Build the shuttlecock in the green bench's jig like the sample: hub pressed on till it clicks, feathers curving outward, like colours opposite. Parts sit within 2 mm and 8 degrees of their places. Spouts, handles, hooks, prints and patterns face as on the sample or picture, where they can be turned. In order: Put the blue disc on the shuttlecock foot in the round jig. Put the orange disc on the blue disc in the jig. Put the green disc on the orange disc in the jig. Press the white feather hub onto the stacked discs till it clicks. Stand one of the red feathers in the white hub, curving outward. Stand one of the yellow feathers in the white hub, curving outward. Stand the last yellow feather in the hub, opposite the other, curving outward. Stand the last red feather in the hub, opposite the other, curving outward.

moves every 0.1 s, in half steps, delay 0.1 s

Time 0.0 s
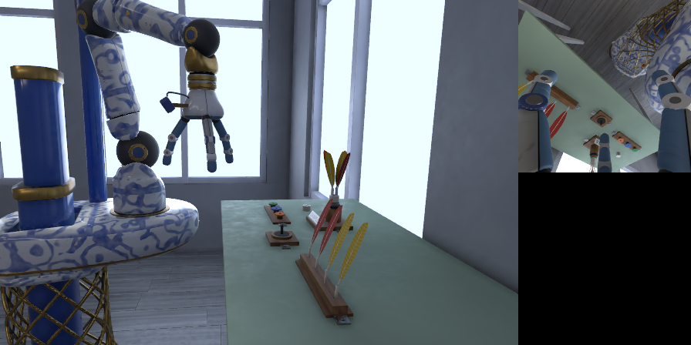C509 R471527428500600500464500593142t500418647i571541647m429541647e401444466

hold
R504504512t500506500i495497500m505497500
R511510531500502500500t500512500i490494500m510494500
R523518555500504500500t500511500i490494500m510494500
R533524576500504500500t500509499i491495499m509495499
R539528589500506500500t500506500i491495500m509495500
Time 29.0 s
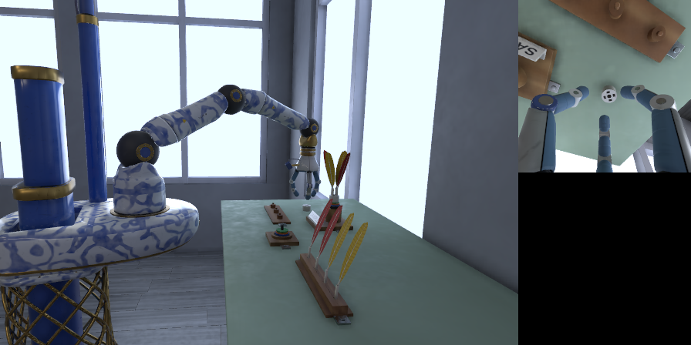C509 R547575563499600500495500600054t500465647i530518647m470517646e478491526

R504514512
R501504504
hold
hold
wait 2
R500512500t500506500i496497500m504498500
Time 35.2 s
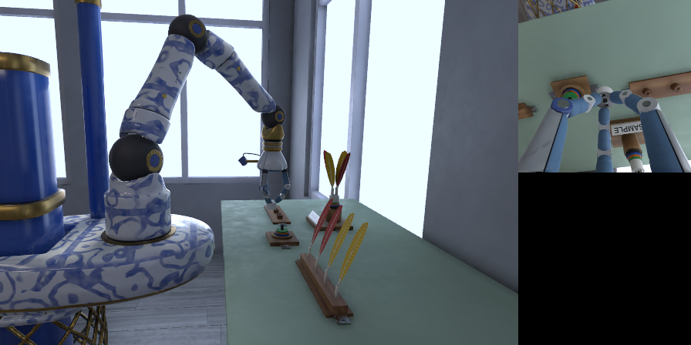C509 R513565494500600500558500581017t500486646i515509646m484509646e457453460

B501466481
B501476487
B501487493
hold
hold
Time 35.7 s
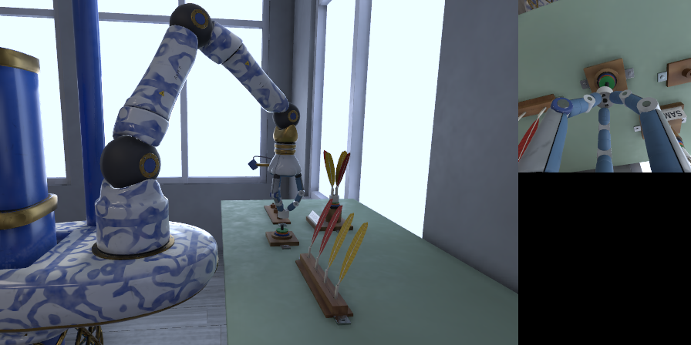C509 R519564479500600501562500579017t500486646i515509646m484509646e461453448

hold
hold
R499510503
R500520504
R500522504
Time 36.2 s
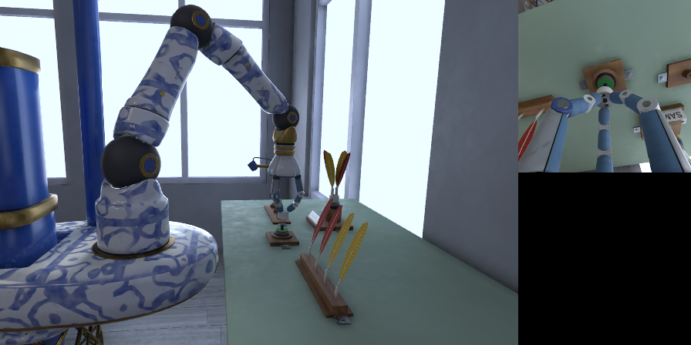C509 R518566480500600500562500579017t500486646i515509646m484509646e462453448

R499518503
R498510501
hold
R500500500
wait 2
R500502500
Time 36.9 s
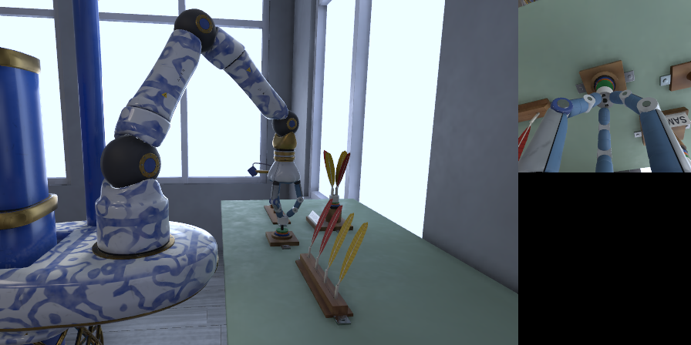C509 R518569480500600500562500579017t500486646i515509646m484509646e463455450

R497506499
R497512499
R500514500
R501514502
R500514500
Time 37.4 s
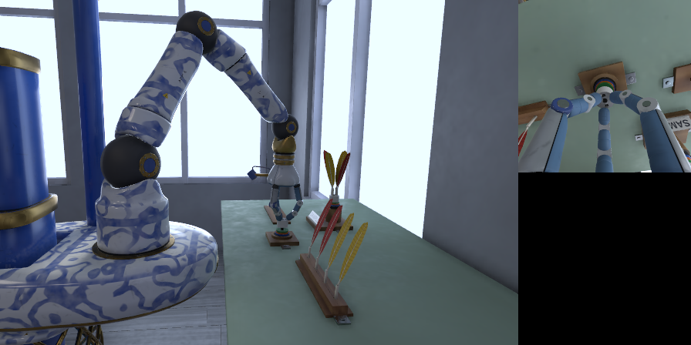C509 R518573481500600500562500579017t500486646i515508646m484509646e464456452

R499512498
R500508500
R500508500
R502514499t500508496i488493493m512494494
R502518499t500510495i486492492m513493493
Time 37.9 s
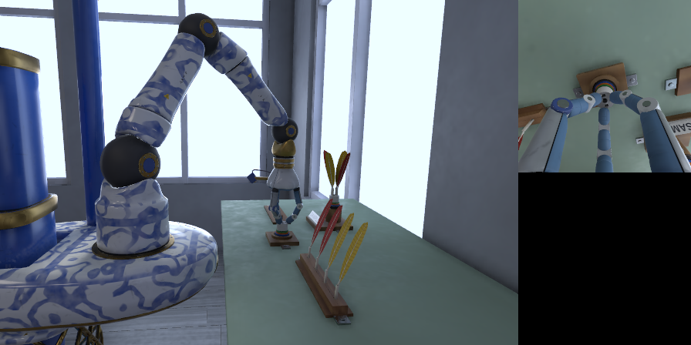C509 R518574480500600500562500579017t500486646i515509646m483509646e465456452

R500524500t500511494i485491491m515492492
R500528500
R500530500t500511495
hold
hold
R500518500
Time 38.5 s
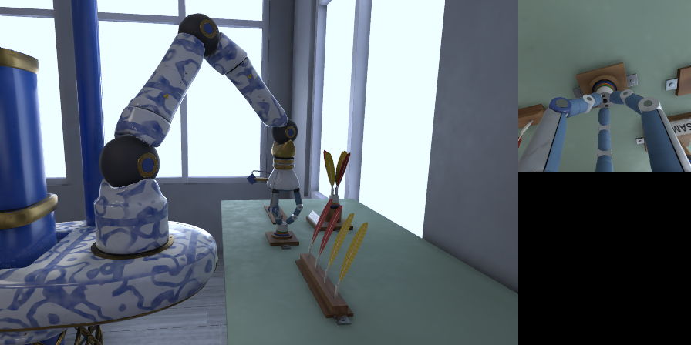C509 R518575480500600501562499579018t500486645i516509645m483509645e465457453

R500510500
R500504500
R500498500
hold
Rt500509496i487493494m512494494
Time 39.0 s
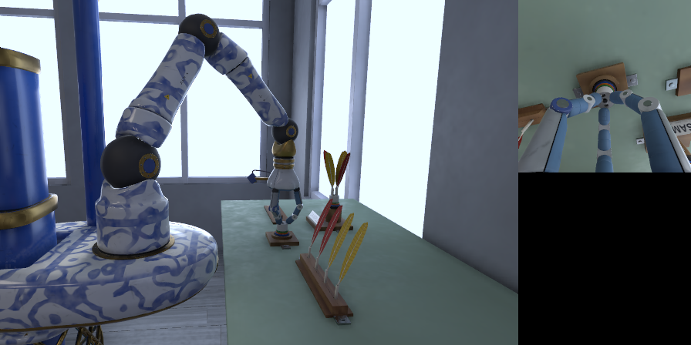C509 R518575480500600500562500579017t500486646i515508646m484509646e465457452

Rt500507497i489494495m510495495
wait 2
Rt500502498i494497497m505498497
Rt500492500i503502499m497502499
Rt500486501i509506501m492505501
Rt500486501i511507501m491506501
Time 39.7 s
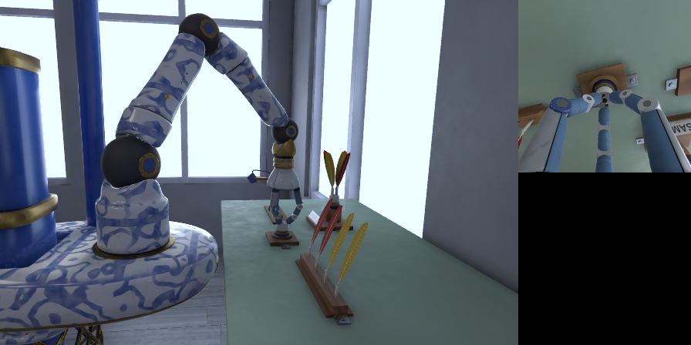C509 R518575480500600500562500579021t500482645i516509645m483509645e465456452

Rt500492501i508505501m493505502
hold
Rm499501500
R499496498
R501478497
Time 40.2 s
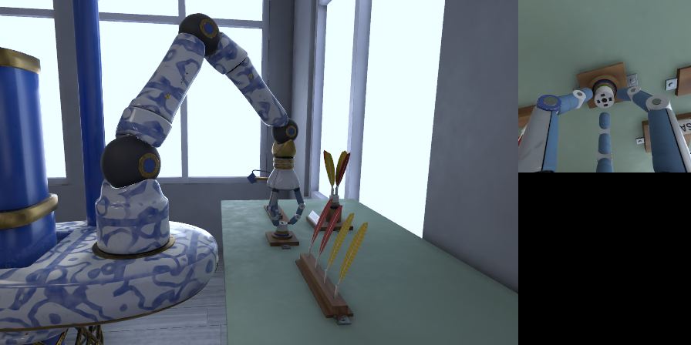C509 R518575480500600500562500579042t500471647i525515646m475515647e465456452

R506460493498502501500
R521448473493514505500
R538446451489526511500
R552452434487536514500
R561458424484542518500
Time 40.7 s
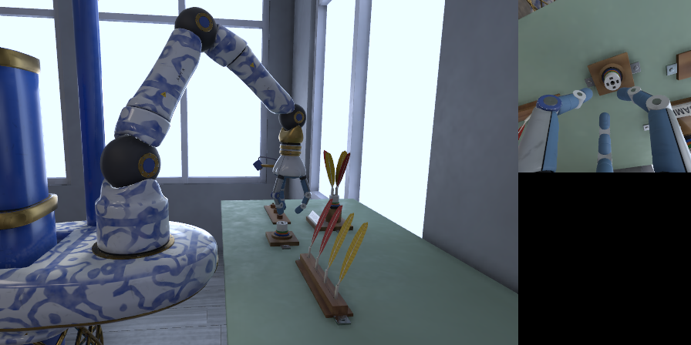C509 R524562473494600495572507569042t500471647i526515646m475515646e466455448

R566460422484544520500e557532511
R569460423487546521500e567540508
R571454426490546522500
R568450430491544524500
R553450431492540521500
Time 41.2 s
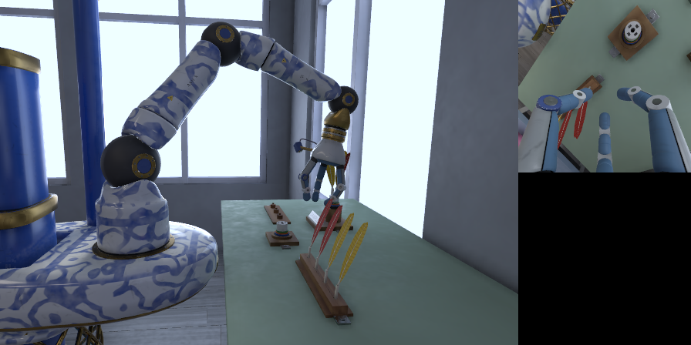C509 R542550452471595491590530532042t500471647i526515646m475515646e485466448

R534458438494532518500
R513482453498522512500
R501504471501512506500
R496506486499504503500
hold
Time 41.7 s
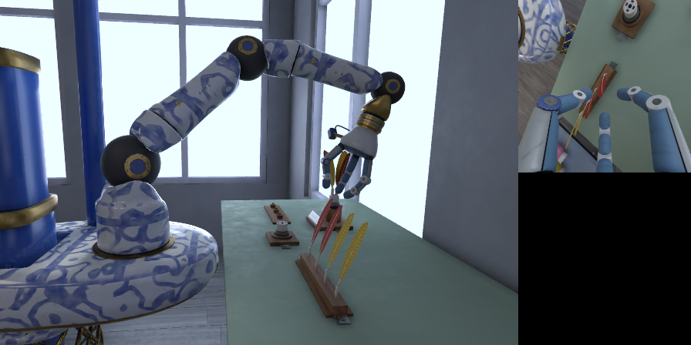C509 R547544440459591496590541511042t500471647i526515646m475515646e493470443

hold
R495514498t500503500i498499500m502499500
R488528497t500505500i496498500m504498500
R484534498499502498500t500505500
R482538499t500505500i496498500m504498500
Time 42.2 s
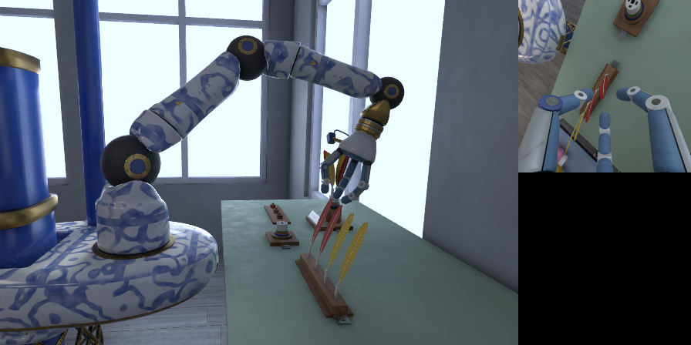C509 R546547439459591495590542511038t500474647i524514646m476514646e493470443

R484534498499500498500t500505500i496498500m504498500
R488526498t500505500i496498500m504498500
R494514501t500505500i496497500m504498500
Rt500505500i496497500m504497500
Rt500505500i496497500m504497500
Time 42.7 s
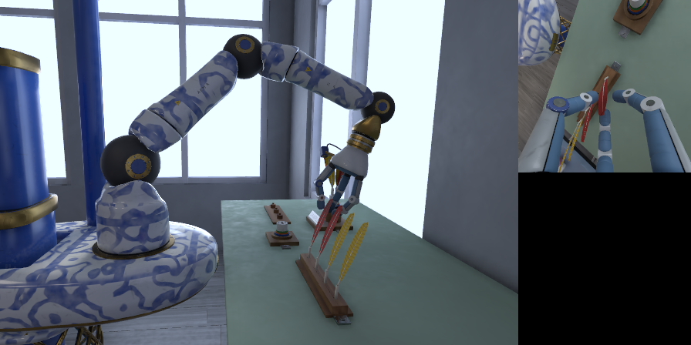C509 R542555439460591495591540510025t500481647i518511647m482511646e491469444

Rt500505500i496498500m504497500
Rt500505500i496498500m504498500
Rt500505500i496498500m504498500
Rt500505500i496498500m504498500
Rt500505500i496497500m504498500
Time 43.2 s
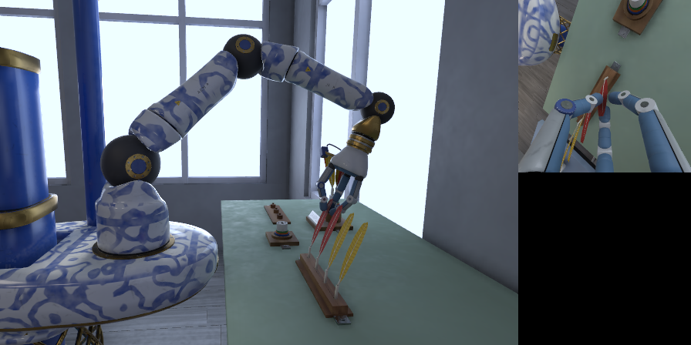C509 R542555439460591495591540510009t500490647i512507647m488507647e491469444

Rt500500499i495497500m504497500
Rt500499499i499500500m505497500
Ri500500499m505497499
Rt500501499i498499499
Rt500507497i491495496m507495495
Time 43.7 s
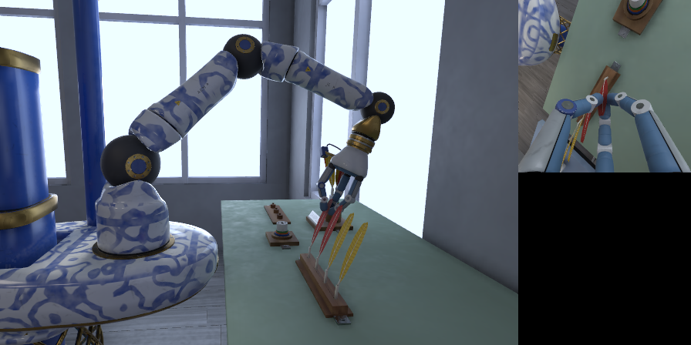C509 R542555439460591495591540510005t500489647i509506647m492505647e491469444

Rt500513493i484491491m513492490
R500498500t500517491i482489487m518489486
R502482499i483490488m517489487
R503464501t500514492m516490488
R500452504500496500500
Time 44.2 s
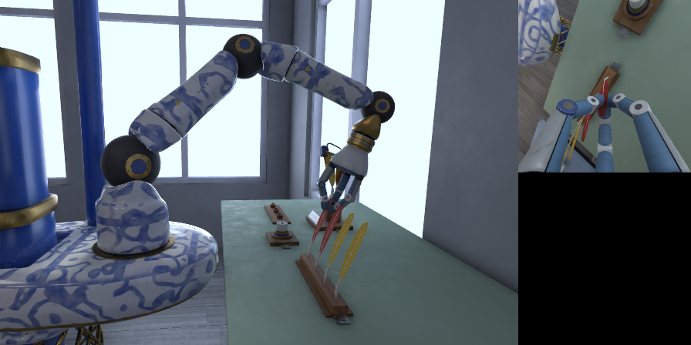C509 R543553439460591495591541510000t500491646i506504645m494504646e491469444

R497448514500488500500e483488505
R485456537501470497500e470484517
R475468559501452497500
R464478574501440497500
R460486580501434497500
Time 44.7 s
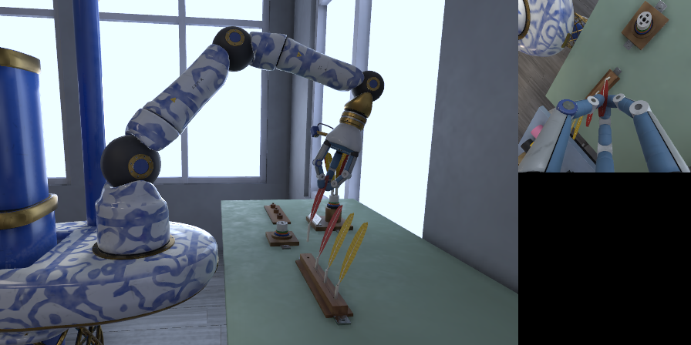C509 R540541446463592487587539530000t500491646i506504645m494504646e484464446

R458490581502432499500
R459490583504432498500
R458490581504432498500
R458490581504432498500
R458492581504432498500
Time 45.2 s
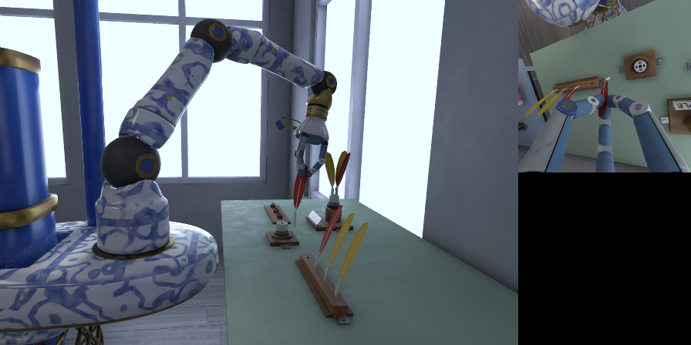C509 R528538471482593469546536581000t500491646i506504645m494504646e468458452

R460494578504434500500
R462498573503438501500e465494515
R468502564503446501500
R477514543502462499500
R488520523502480499500
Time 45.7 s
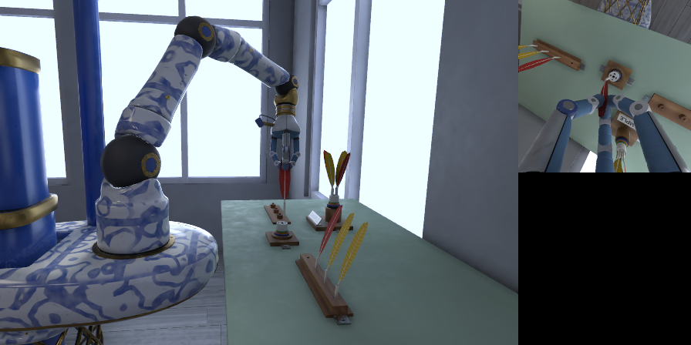C509 R518538490501594467494533594000t500491646i506504645m494504646e461457456

R495514509503492501500
hold
hold
hold
R499504498497500499500
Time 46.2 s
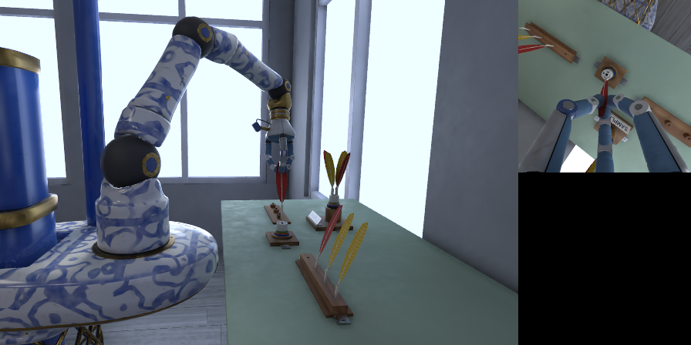C509 R517540492503595468489532594000t500491646i506504645m494504646e461457456

R500506496
R499506498497500499500
R499506498
R500508500
R500510500
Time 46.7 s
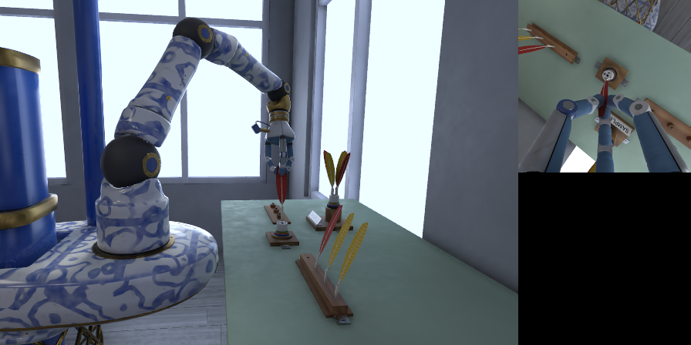C509 R517542491503594466489534593000t500491646i506504645m494504646e461457457

R500514500
R500514500t500515492m516490489
R500516500
R501518497
R501516497
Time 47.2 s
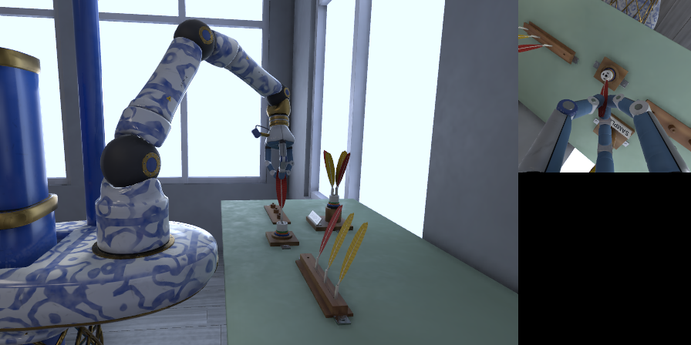C509 R517546491504594466489534593000t500492646i506504645m494504646e461458458

R500512500
R500508500
hold
R501502497
R501500497
R501500497
hold
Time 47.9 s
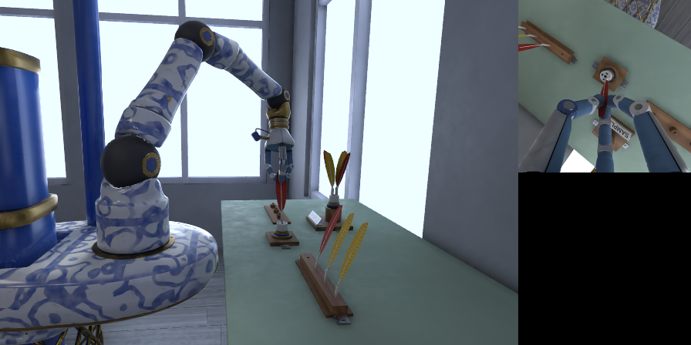C509 R517547491503594466489534593000t500492646i506504645m494504646e461459458

hold
Rt500511494i487492492m512492493
Rt500504498i496497498m504497498
Rt500499500i501500500m499500500
Rt500499500i501500500m499500500
Rt500499499i501501499m499501499
Rt500498499i502501499m498501499
R500500500t500494500i505503500m494503500
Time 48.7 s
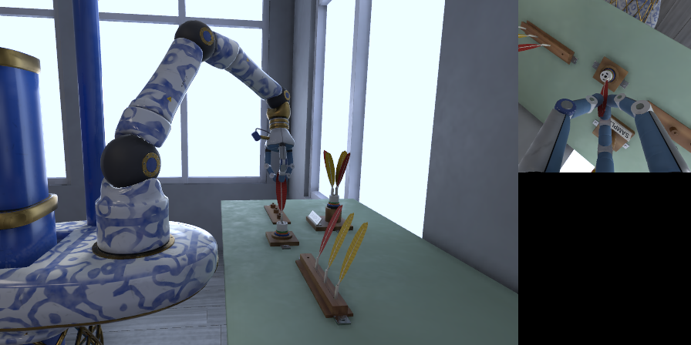C509 R517547491503594466489534593003t500489646i507506646m493505646e461458458

Rt500487501i511505501m489505501
Rt500484501i515507501m485508501
Ri513507501m487507501
hold
Rm496502500
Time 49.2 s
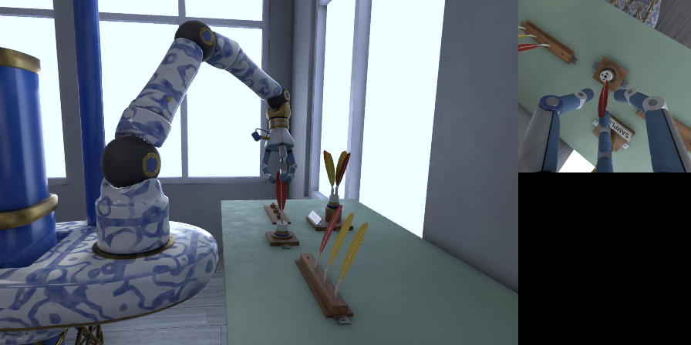C509 R517547491503594466489534593039t500472647i523514646m476514647e461458458

hold
Ri501500500
R500496500
R501480506
R498464512
R498454510500504500500
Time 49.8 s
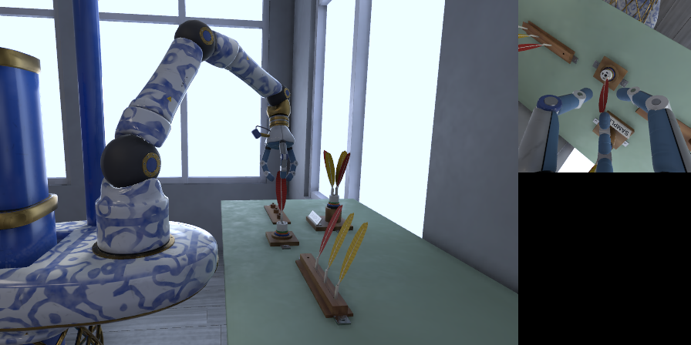C509 R517544492503594466489534593042t500471647i525515647m475515647e461458458

R503450501500508500500
R511458469498522501500
R519470438498538501500
R528482414498548501500
R533492405496552502500
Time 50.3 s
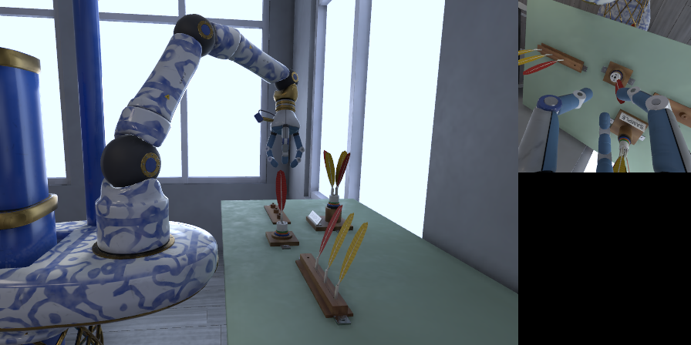C509 R520533484496594466509535593042t500471647i525515647m475515647e462456454

R536500402496552502500e523500482
R543504401498550501500e526504485
R543506403498550501500
R543508403496550502500
R543510403496550502500
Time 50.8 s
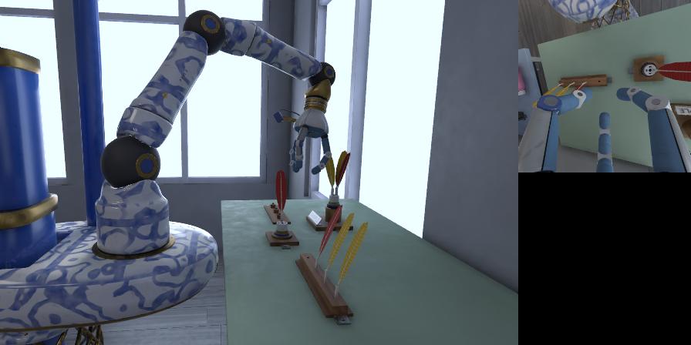C509 R530534457479593470552537577042t500471647i525515647m475515647e469456448

R543510403498550501500
R543512403498548501500
R546512404498548501500
R546512404498548501500
R543512403498548501500
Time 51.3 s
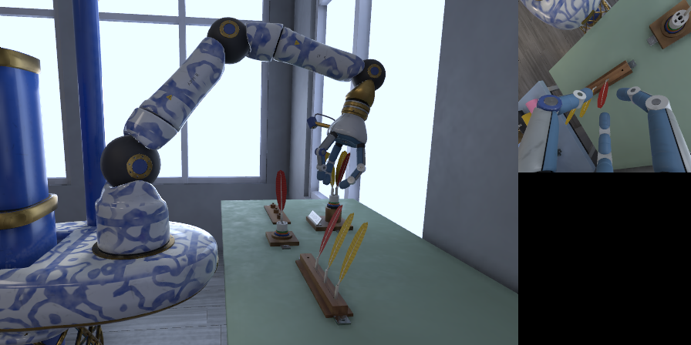C509 R544537428464592484583539540042t500471647i525515647m475515647e486463440

R539516407498546501500
R534520416498542501500
R518524440498530501500e536528478
R505524465500516500500
R499514487499506498500
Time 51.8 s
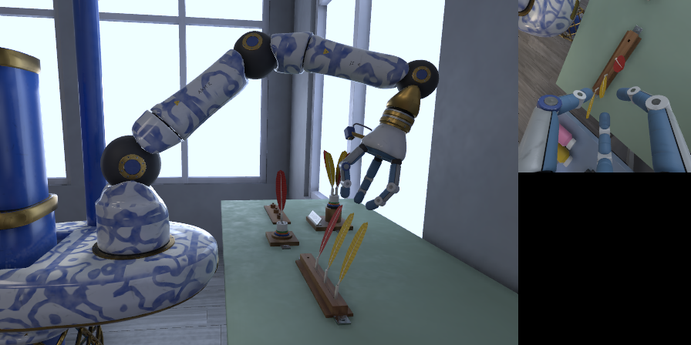C509 R551543410459591495591541511042t500471647i525515647m475515647e498471432

hold
R500500500500500500500
hold
hold
R496512500t500503500i498499500m502499500
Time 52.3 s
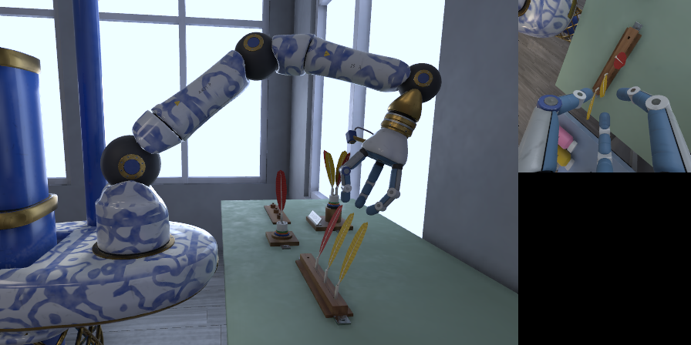C509 R551544409459591496591541510042t500471647i525515647m475515647e498471432

R490526498t500506500i496497500m504497500
R485536496
R483538496t500506500i496497500m504497500
R484534498t500505500i495498500m504498500
R488526498t500505500i495498500m505498500
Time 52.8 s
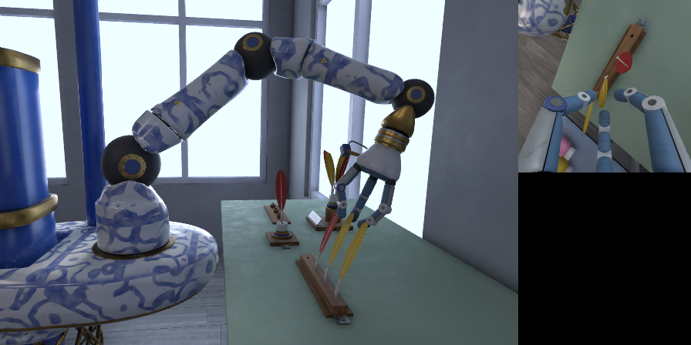C509 R547552409459591496591541510030t500479647i521511647m479511647e498471432

R494514501t500505500i495498500m505498500
Rt500505500i496497500m505498500
Rt500505500i496497500m504497500
Rt500505500i495497500m504497500
Rt500506500i495497500m505497500
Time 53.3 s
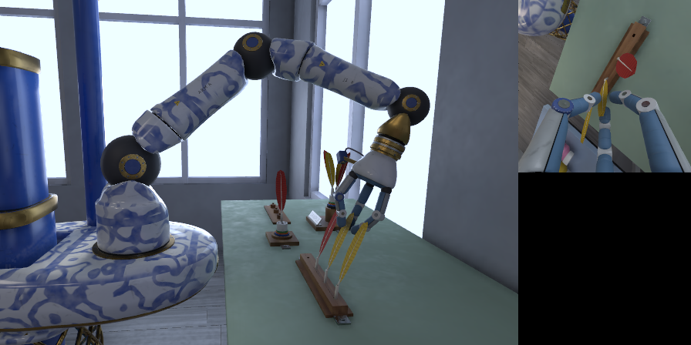C509 R546555409459591496591541510013t500487647i513508647m486508647e498471433

Rt500506500i495497500m505497500
Rt500506500i495497500m505497500
Rt500500499i499499499m505497499
Rt500500499m506496499
Rt500504498i497498498m503498498
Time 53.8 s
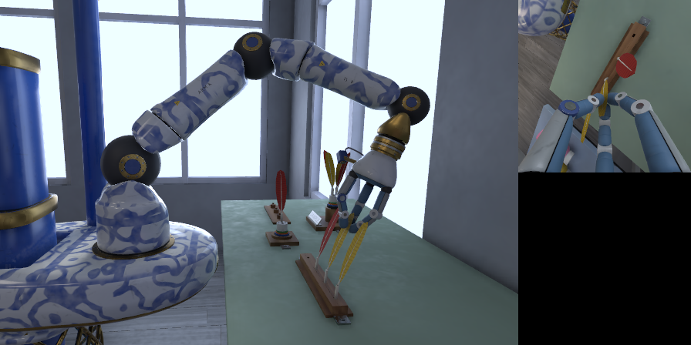C509 R546554409460591496591541510005t500490648i510506647m491506648e498471433

Rt500511495i490494495m508495495
Rt500516492i483490490m514491490
Rt500518490i481488487m518488487
Ri483488488
R500496500m516488488
R502480499t500516491
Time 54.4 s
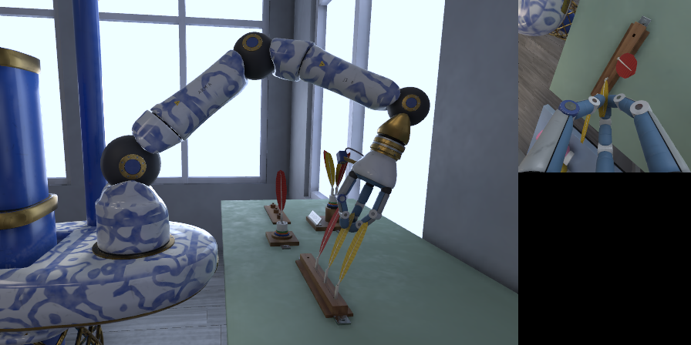C509 R546555409459591496591541510000t500493647i506505646m494505646e498471433

R503462501i484487488
R499450509
R494446522
R480454550499500498500
R467466580500500496500i485487488m515487488
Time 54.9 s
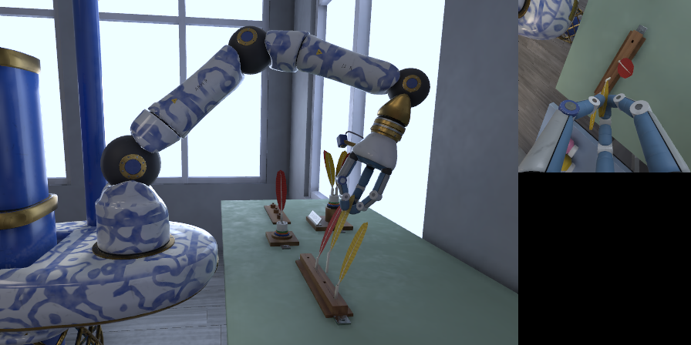C509 R546544411460591496591541510000t500493647i506505646m494505646e494467433

R463476596e449470537
R465484602501502497500e455480537
R471490606e460484533
R474490607501500497500e467490529
R477492608501500497500e471496530
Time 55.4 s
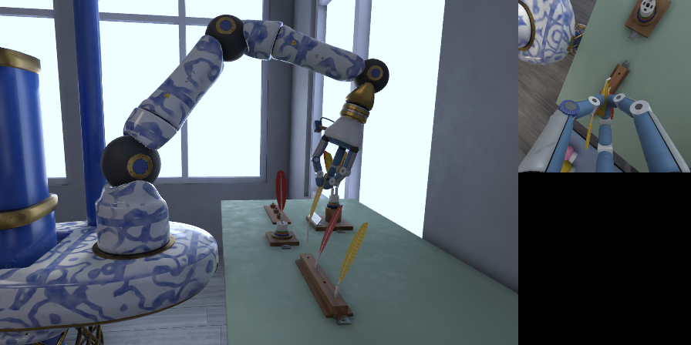C509 R537538437463593496592537510000t500492647i506505646m494505646e481460442

R478494607501500497500i485486488m514486488
R480494606503500497500
R483496607503500497500
R485500602i483489488m517489487
R486504593501500497500
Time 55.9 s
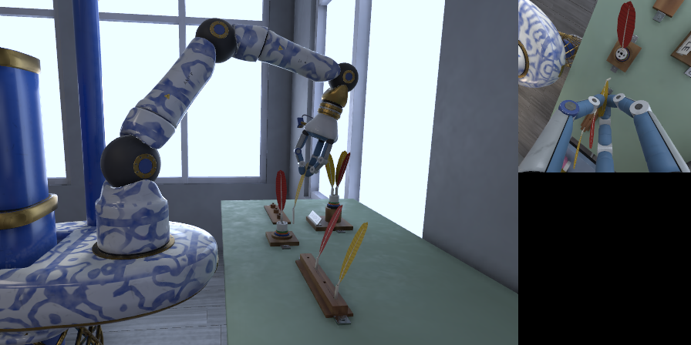C509 R531537466466594496593534510000t500492647i506504646m494504646e475460450

R491514565
R493522535
R498516512
R499504503502500499500
hold
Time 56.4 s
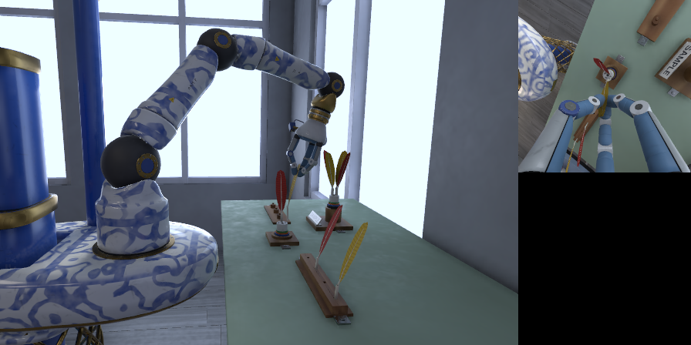C509 R529540482467594496594533510000t500492647i506505646m494505646e475463456

hold
R504504498502502506500
R504508498502502510500
R504506498501500508500
hold
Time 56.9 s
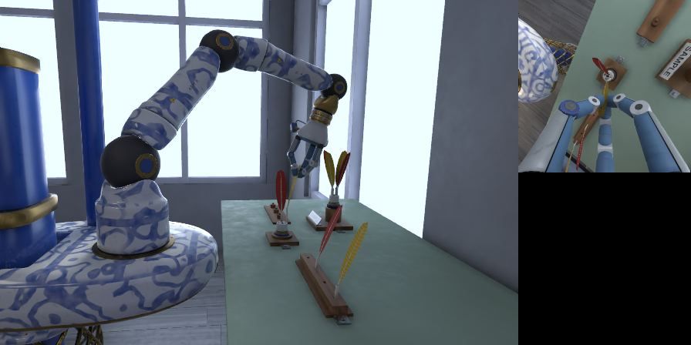C509 R529541482464593498593536510000t500492647i506505646m494505646e477465456

hold
hold
R499502498
hold
R499506498
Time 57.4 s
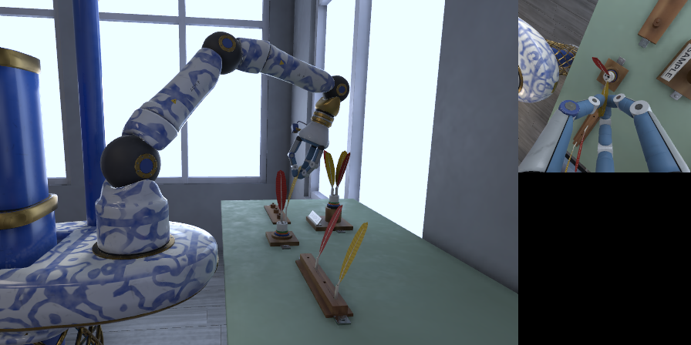C509 R529542482463593498592537510000t500492647i506505646m494505646e477465456

R500510500
R500514500e499506509
R500516500
R498516501
R500516500
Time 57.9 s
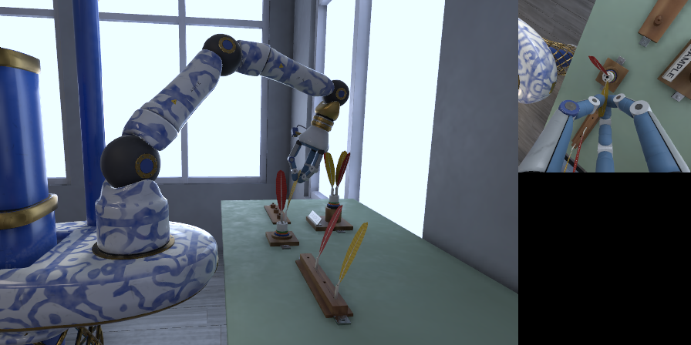C509 R529545482463593498592537510000t500492647i506505646m494505646e478466457

R500516500
R498514501
hold
hold
R498502501
R498498501
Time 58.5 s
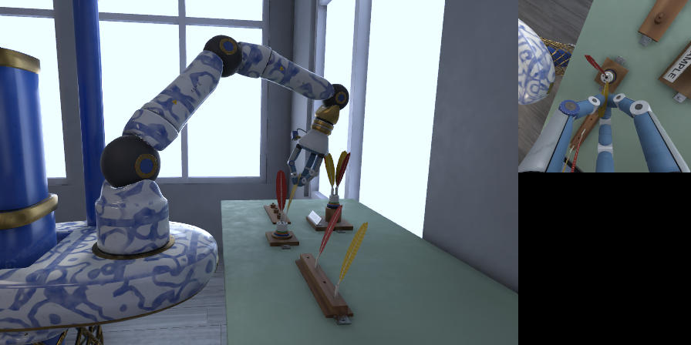C509 R529547482463593498592537510000t500492647i506505645m494505646e478467457

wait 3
Rt500509496i491494495m509494495
Rt500501500i499500500m501500500
Rt500499500i501500500m499500500
Rt500499499i501500499m499500499
Rt500498499i502500499m498500499
Rt500498499i502501499m498501499
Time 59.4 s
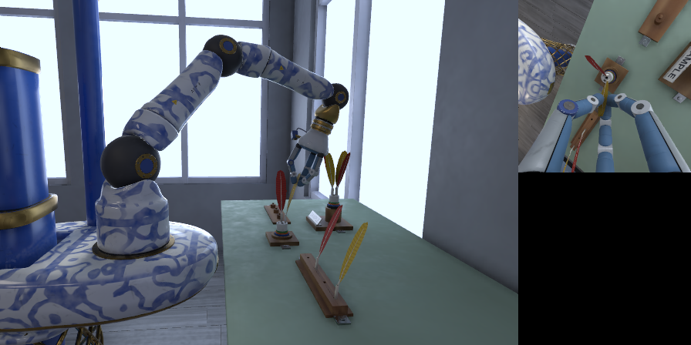C509 R529547482463593498592537510003t500490647i507506646m492506646e478466457

Rt500491499i509504500m491504500
Rt500485500i514507501m487506501
Rt500484500i516508501m485508501
Ri510505501
Rm494503500
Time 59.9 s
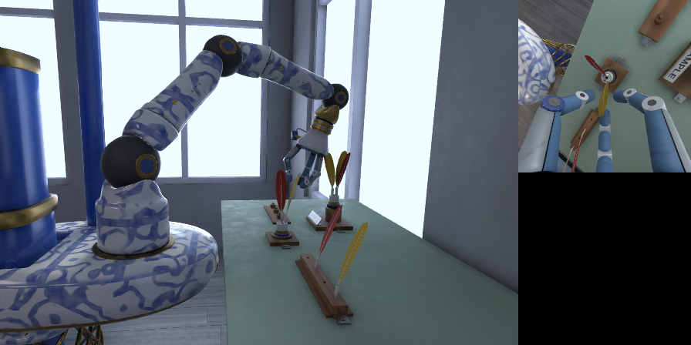C509 R529547482463593498592537510038t500472646i523514646m477513646e478466457

hold
R504490498
R511474500
R518460497
R522452491
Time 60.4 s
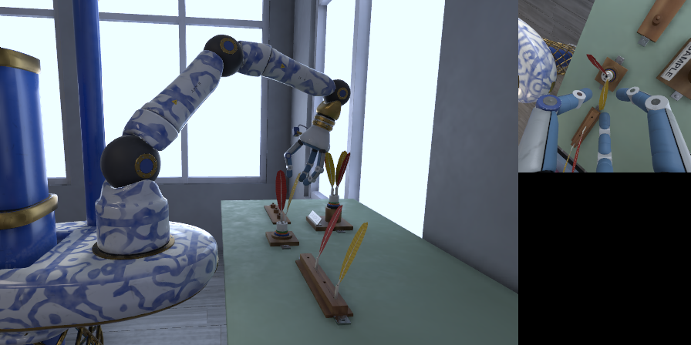C509 R530543482463593498592537510041t500471646i524514646m475514646e478466457

R523458473
R526472443499500503500
R527486421
R526498408499502503500
R524504403e517496473
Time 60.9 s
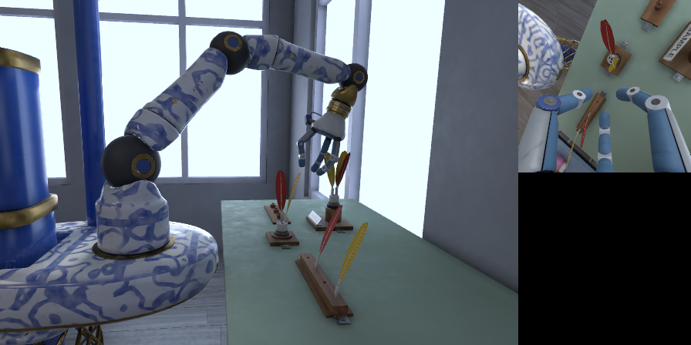C509 R537535468462592498592538510041t500471646i524514646m475514646e482466451

R525506400499500503500e518500475
R523506401
R523506401
R523506401498500501500
R523508401496500502500
